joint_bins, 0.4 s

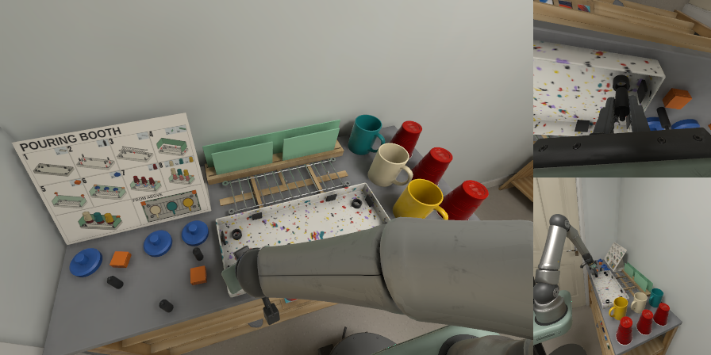R joints -62 27 -8 117 -34 21 71, 384 391 62, 39 11 -91, -26 96 0, 19. Torso joints 520. Base. Camera 162 392 682, 60 -16 -78, -28 -96 -1

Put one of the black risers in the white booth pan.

126 132 125 129 126 123 131 38 128 128 128 128
